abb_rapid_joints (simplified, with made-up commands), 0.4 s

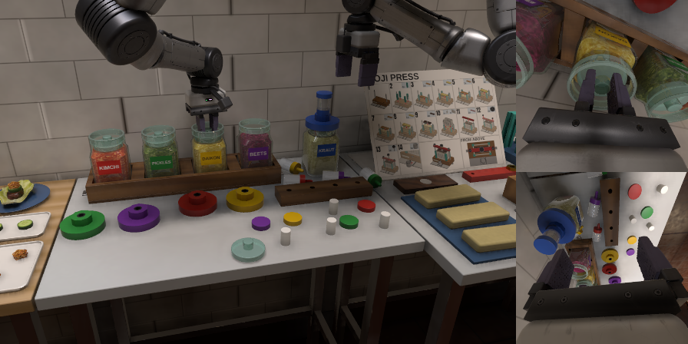R joints -28 -1 -38 137 -19 -114 -53, 160 -60 299, -1 1 -100, -98 17 1, 94. L joints 21 42 -63 99 39 -73 47, 365 237 150, 0 0 -100, 9 100 0, 21. Torso joints 652. Base. Camera -581 598 515, 79 -43 -44, -47 -88 0
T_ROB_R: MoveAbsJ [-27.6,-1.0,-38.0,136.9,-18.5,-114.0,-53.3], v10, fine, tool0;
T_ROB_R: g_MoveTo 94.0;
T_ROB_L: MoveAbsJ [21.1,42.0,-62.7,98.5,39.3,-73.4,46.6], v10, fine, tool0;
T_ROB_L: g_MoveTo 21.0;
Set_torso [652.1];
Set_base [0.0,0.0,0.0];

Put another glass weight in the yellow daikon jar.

T_ROB_L: MoveAbsJ [21.1,41.9,-62.8,98.4,39.2,-73.3,46.6], v10, fine, tool0;
T_ROB_L: g_MoveTo 34.0;
Set_base [0.1,0.0,0.0];
